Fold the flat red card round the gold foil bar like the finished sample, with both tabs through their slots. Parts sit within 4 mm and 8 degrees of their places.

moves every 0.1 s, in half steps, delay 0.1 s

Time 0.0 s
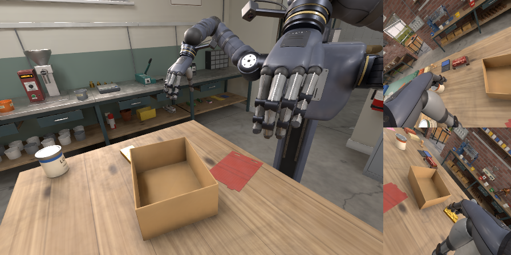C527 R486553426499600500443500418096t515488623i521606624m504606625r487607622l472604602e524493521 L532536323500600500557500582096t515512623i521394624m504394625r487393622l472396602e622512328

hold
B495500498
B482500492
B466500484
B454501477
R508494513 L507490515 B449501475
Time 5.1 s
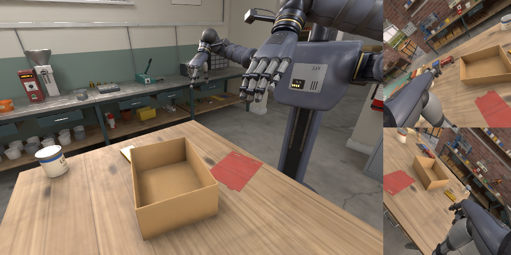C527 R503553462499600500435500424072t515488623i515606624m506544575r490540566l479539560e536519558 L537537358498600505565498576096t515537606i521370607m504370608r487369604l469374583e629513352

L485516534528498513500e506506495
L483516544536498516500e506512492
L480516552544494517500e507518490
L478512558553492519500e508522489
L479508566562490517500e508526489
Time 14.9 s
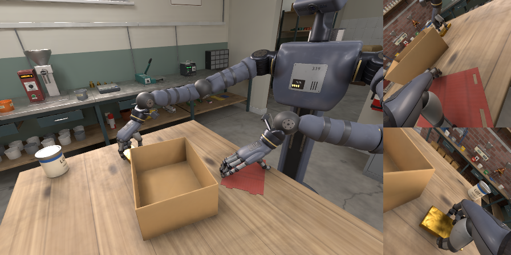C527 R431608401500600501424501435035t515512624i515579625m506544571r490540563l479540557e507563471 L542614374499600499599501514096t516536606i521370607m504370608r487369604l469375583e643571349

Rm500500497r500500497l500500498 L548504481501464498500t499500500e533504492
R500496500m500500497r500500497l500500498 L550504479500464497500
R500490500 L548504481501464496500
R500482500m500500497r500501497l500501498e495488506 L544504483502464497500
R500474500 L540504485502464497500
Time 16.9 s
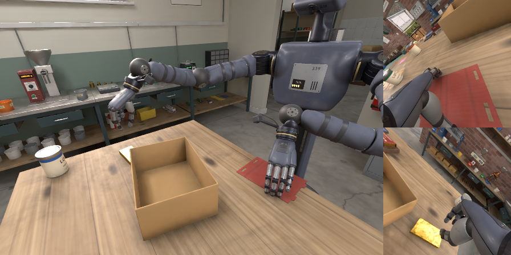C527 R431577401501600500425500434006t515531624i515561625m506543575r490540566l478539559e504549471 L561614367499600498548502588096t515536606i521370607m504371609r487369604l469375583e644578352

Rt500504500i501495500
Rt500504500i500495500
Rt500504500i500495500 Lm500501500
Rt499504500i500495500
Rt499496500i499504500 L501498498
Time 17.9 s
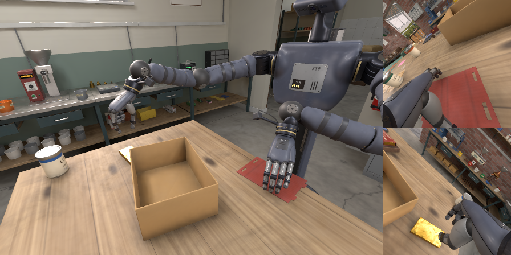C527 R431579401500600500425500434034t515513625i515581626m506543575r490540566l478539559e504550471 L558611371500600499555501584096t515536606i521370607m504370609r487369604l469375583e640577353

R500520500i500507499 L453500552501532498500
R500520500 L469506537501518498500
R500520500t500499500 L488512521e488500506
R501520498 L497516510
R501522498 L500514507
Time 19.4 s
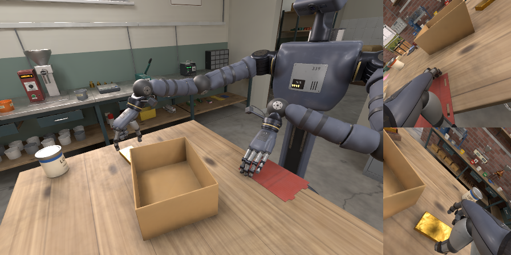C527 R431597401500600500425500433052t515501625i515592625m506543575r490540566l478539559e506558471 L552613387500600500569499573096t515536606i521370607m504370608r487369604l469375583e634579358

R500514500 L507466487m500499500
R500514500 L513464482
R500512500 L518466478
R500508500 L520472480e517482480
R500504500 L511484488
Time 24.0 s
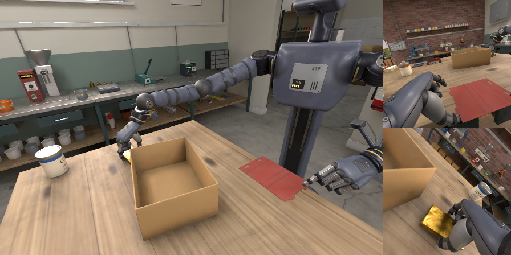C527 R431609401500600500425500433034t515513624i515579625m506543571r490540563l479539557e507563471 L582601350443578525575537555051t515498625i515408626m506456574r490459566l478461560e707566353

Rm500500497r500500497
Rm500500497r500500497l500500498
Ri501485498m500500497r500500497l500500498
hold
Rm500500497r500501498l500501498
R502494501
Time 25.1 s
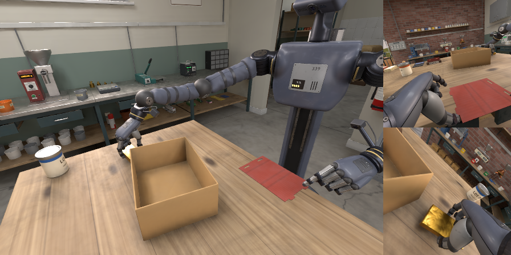C527 R431604401500600500425500433034t515513624i515579625m506544563r490541557l478541552e507561472 L582601350443578525575537555051t515498625i515408626m506456574r490459566l478461560e707566353

R499478502
hold
R502496501
hold
hold
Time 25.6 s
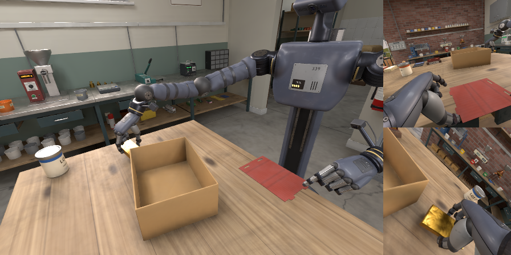C527 R431600401500600500425500433034t515513624i515579625m506545562r490542556l478542551e506560472 L582601350443578525575537555051t515498625i515408626m506456574r490459566l478461560e707566353

R521498508498494499500
R545496520498488499500
R565496532500484500500e496530588
R578494539500480500500
R590496543501476498500
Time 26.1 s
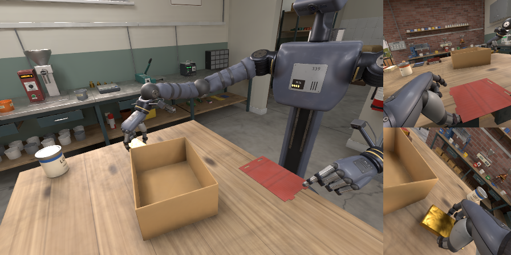C527 R441600406499600499432499427034t515513624i515579625m506545562r490542556l478542551e506566489 L582601350443578526575537555051t515498625i515408626m506456574r490459566l478461560e707566352

R596494544501474498500
R599496544501474498500
R598496541500474497500
R592496537500474497500
R587498530501472498500
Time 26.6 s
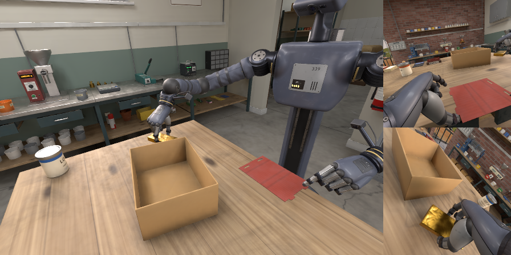C527 R467598417499600499451499413034t515513624i515579625m506545562r490542556l478542551e508567512 L582601350443578526575537555051t515498625i515408626m506456574r490459566l478461560e707566352

R584498521501472498500
R583498511501472498500
R585500502500472497500
R588500494500470497500
R590498488500470500500
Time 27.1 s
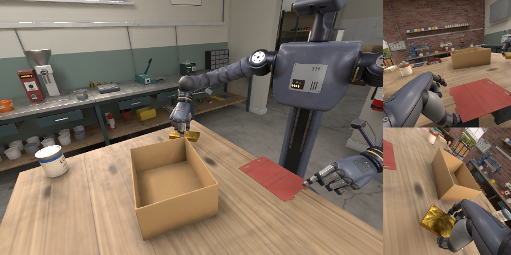C527 R490598420500600499475499403034t515513624i515579625m506545562r490542556l478542551e510565521 L582601350443578525575537555051t515498625i515408626m506456574r490459566l478461560e707566352

R590498481500470500500
R587500474500470500500e496512478
R584500469501470498500
R579498466501472498500
R574498462500474500500
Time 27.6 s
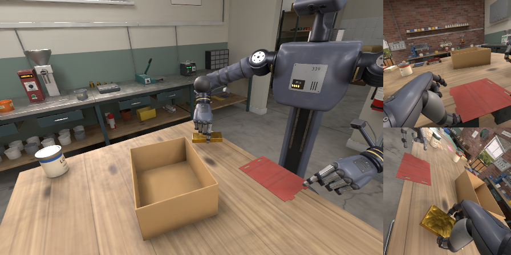C527 R513598414500600500503500400034t515513624i515579625m506545562r490542556l478542551e510569514 L582601350443578525575537555051t515498625i515408626m506456574r490459566l478461560e707566353

R569498456498476499500
R566500449498474499500
R570500440500474500500
R575502433500474500500
R576502429500474500500
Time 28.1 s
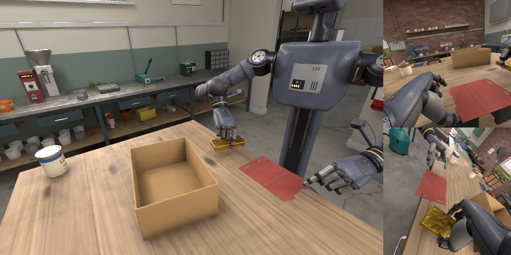C527 R533599400500600500527500404034t515513624i515579625m506545562r490542556l478542551e510577493 L582601350443578525575537555051t515498625i515408626m506456574r490459566l478461560e707566353

R574502428500476500500
R570504430500476500500
R564506435498478499500
R555506441497482500500
R546506449499486502500
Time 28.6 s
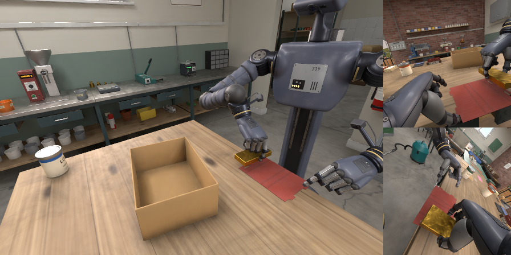C527 R552600381500600500548500412034t515513624i515579625m506545562r490542556l478542551e516580469 L582601350443578525575537555051t515498625i515408626m506456574r490459566l478461560e707566353

R533508465500490500500
R522510479498492499500
R509514491
R501520498
R499522502
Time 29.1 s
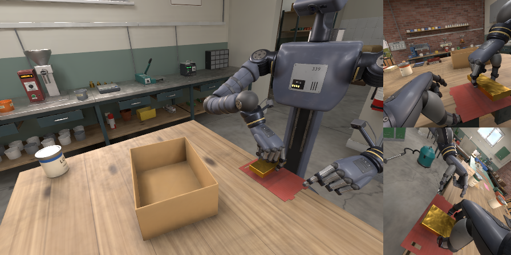C527 R558604373500600499555499416034t515513624i515579625m506545562r490542556l478542551e519582464 L582601350443578525575537555051t515498625i515408626m506456574r490459566l478461560e707566353

R502522501
R500512500
R500502500
hold
hold
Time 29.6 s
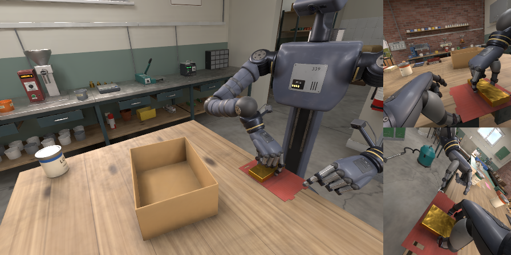C527 R558607373500600499555499416034t515513624i515579625m506545562r490542556l478542551e520583465 L582601350443578525575537555051t515498625i515408626m506456574r490459566l478461560e707566353

R500500503502502501500
R501504506502504501500
R502506504
R500506503t501511499i501489499r500501500
R500504500t500504500i500496500
Rt500499500i500501500r500499500
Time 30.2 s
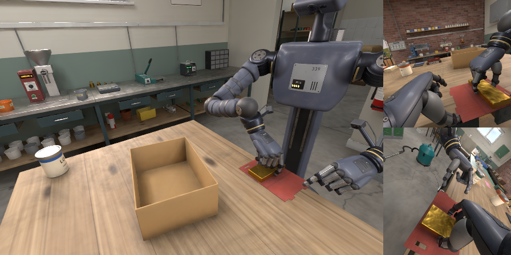C527 R559609374500600500553500415035t515512624i515580625m506545562r490543556l478542551e520584465 L582601350443578525575537555051t515498625i515408626m506456574r490459566l478461560e707566353

Rt500498500i500502500r500499500
Rt500497500i500503500
Rt500496500i500504500
Rt500494500i500507500m500499505r500500503l500499504
Rt500496500i500508500m500498507r500499503l500499503
Rt500498500i500507500m500499508r500499507l501498505
Rm500500506l500500503
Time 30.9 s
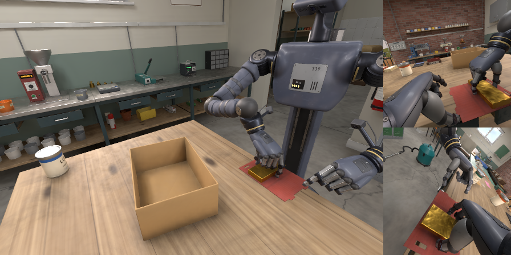C527 R559609374500600500553500415046t515505624i515588625m506544568r490541559l478541554e520584465 L582601350443578525575537555051t515498625i515408626m506456574r490459566l478461560e707566353

R500498500t500496500i500507499m500500505l500501503 L500504500
R500486500r500500502l500500502 L500522500
R500470500i500503500r500500502 L499540502
R500458500i500498501r500500502 L499548502
R500456500500502500500l501500501 L500544500
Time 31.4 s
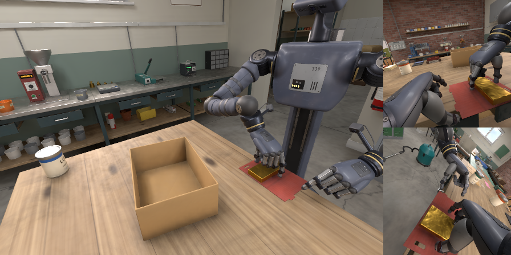C527 R559605374500600500553500415053t515502624i515595625m506543574r490541565l478540558e519581464 L582607350443578526575537555051t515498625i515408626m506456574r490459566l478461560e707570354

R500474503501508496500 L500526503
R501492508500518490500i500499500l500500501
R498500516499532484500l500499501 L500498500
R496500522498546479500
R499504529495558472500
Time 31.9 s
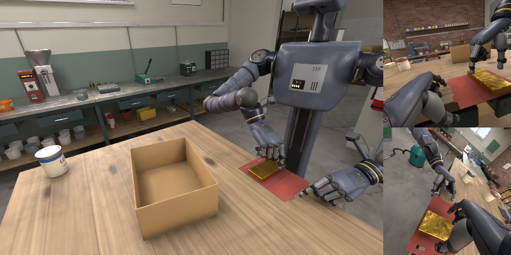C527 R559600376509600498536495407051t515502624i515592626m506543574r490541566l478539559e519584469 L582612350443578526575537555051t515498625i515408626m506456574r490459566l478461560e706571355

R499504532495566469500 L500500500
R500504534495570467500
R502506536496572465500
R502506536497572463500
R501506533496570465500
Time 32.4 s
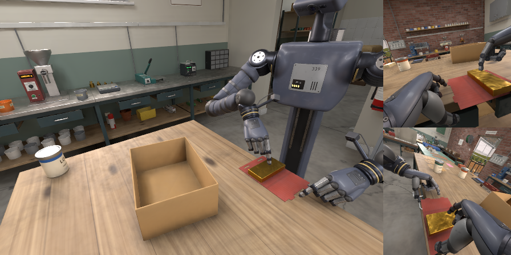C527 R559601385532592480471489405051t515502624i515592626m506543574r490541566l478539559e526597487 L582612350443578525575537555051t515498625i515408626m506456574r490459566l478461560e706571355

R503508530497562470500
R504508525498552476500
R503508517498538482500
R502508511499524487500
R502514504499512494500
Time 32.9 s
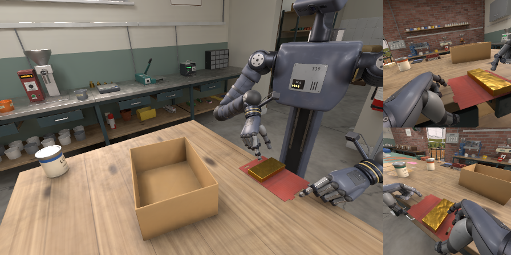C527 R560602391539583459428499430051t515502624i515592626m506543574r490541566l478539559e537606494 L582612350443578525575537555051t515498625i515408626m506456574r490459566l478461560e706571355

R503522500
R501524498
R501524498
R501514498
hold
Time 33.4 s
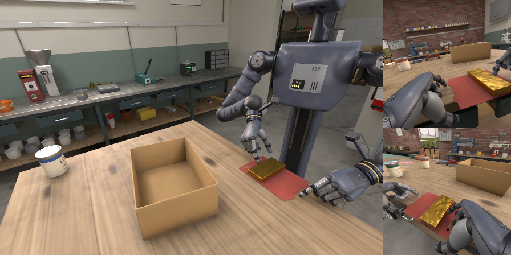C527 R560608391538582458426500433051t515502624i515592626m506543574r490541566l478539559e540608496 L582612350443578525575537555051t515498625i515408626m506456574r490459566l478461560e706571355

hold
R502502497501500498500 L491500506
R505504494 L482500512
R504506495 L479500512500502500500
R501508498 L482496512
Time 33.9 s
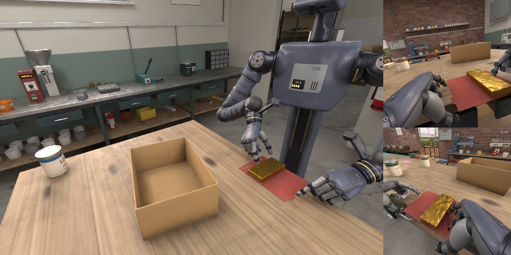C527 R561609390539582458426500433051t515502624i515592626m506543574r490541566l478539559e540608495 L579612351443578526575537555051t515498625i515408626m506456574r490459566l478461560e704574354

R500510500 L487480508
R500512500 L490462503500498500500
R500512500 L488456499
L481458499500498500500t502499500
L468458497500498500500t502499500
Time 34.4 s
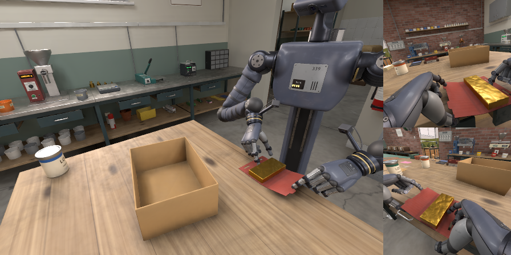C527 R561609390538582457426499433052t515502624i516593626m506543574r490541566l478539559e541608497 L576604353443578525575537555052t514499624i515408626m506456574r490459566l478461560e701573353

L460458494t502499500
L454460496500498500500t502499500
Ri498498500 L450464501500496500500
L451468509
Ri498497500 L457474516500498497500e451504489
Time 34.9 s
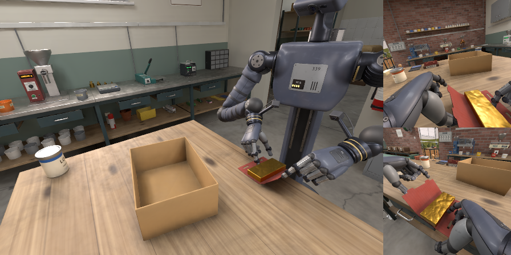C527 R561609390538582457426498433052t515502624i516594625m506543574r490541566l478539559e541608497 L564593353443579524574537556052t515499624i515408626m506456574r490459566l478461560e689575349

L465482524503500492500
Ri498496500 L469488532507500487500
R502510501 L473496535511502485500
L473502535514502488500t502499500
Ri498495500 L475508529514502491500
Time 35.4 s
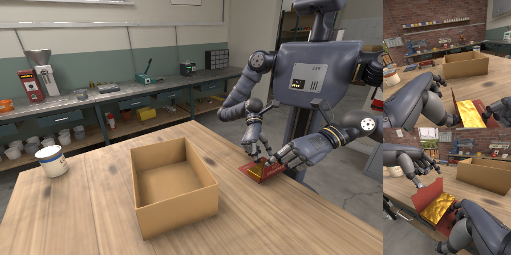C527 R561609390538582457426498433052t515502624i516594625m506543574r490541566l478539559e541608497 L556590360451582529578526557052t515499624i515408626m506456574r490459566l478461560e676575347

L478514524516502492500
Ri497494500 L480518520516504492500
Ri497494501 L482522522516504492500t502499501
L483526520516504492500
Ri498493501 L484530518516502492500
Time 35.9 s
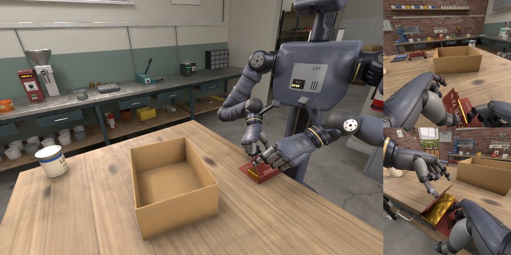C527 R561609390538582456426498432052t515502624i515594625m506543574r490541566l478539559e541608497 L551594367459580543581511557051t515498625i515408626m506456574r490459566l478461560e668577347

L487530515t501500500
L491528513504500498500
L494526508
Ri498493501 L496524505t500501500
Ri498492501 L498520503
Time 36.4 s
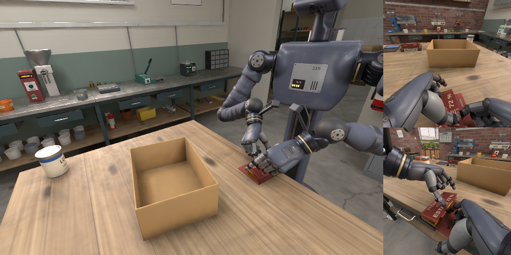C527 R561609390538582456426498432052t515502624i515594625m506543574r490541566l478539559e541608497 L548602371462579548582505557051t516498625i515408626m506456574r490459566l478461560e666580349

L497512500
L500508497
Ri498492500 L504508495t498500500
L506508492t497500499
Ri498491500 L504508491t495500499
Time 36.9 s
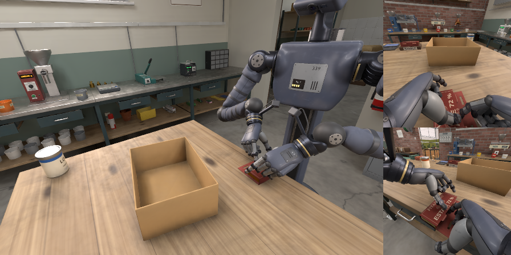C527 R561609390538582456426498432052t515502624i515593625m506543574r490541566l478539559e541608497 L549604371462579549582505557051t520499625i515408626m506456574r490459566l478461560e666581350

L503506492t493500499
Lt492500500
Lt491499500
Lt490499500
R500508503i498490501 Lt489499500
R498496503505504496500 L501506498t488499499
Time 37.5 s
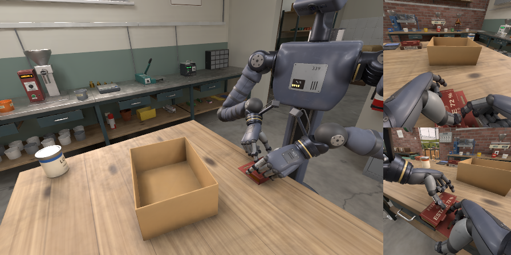C527 R561609390538582457426498432052t515502624i515593625m506543574r490541566l478539559e541608497 L549604370461578549582504557052t519499624i515408626m506456574r490459566l478461560e667581350

R492486504504510498500 L500506500
R493488507499512504500 L499508502t488499499
R495498506495512511500i501504500 L499508502
R497508508491514516500i502508499 Lt489499499
R497510508489516519500
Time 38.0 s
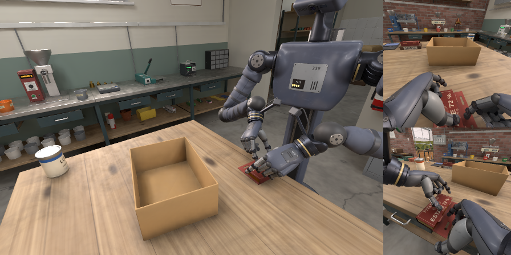C527 R559608391528582451420491441049t515502624i514588626m506543574r490541566l478539559e544610498 L549603371462578549582504557052t515499624i515408626m506456574r490459566l478461560e666581350

R500512507488516523500
R501514506488516523500i500502500
R501514506489516522500
R499512504490514520500e527510514
R499508502494510515500e516506509
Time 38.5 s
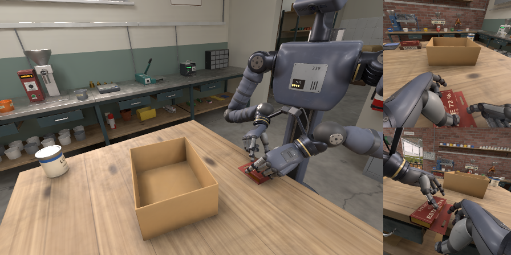C527 R558611393503580440416469455052t515502624i515593625m506543574r490541566l478539559e553613503 L549603371462578549582504557052t515499624i515408626m506456574r490459566l478461560e666581350

R497506500495506511500 L500510497t490499500
R490504493
R482502487 L501510498
R477500484
R476498485
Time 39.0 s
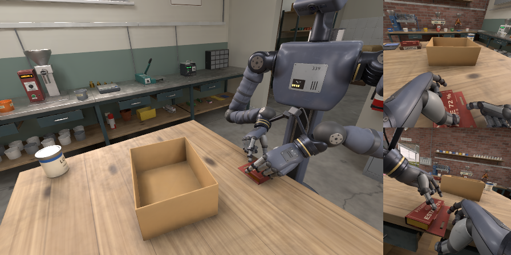C527 R555612391497579438417464458052t515502624i515593625m506543574r490541566l478539559e553613503 L548603371462578549582504557052t515499625i515408626m506456574r490459566l478461560e666581350

R484486488
R492474494 Lt491499499
R495472494
R491476489t501503501 Lt492499499
R474478474505498496500t501504501e471490462
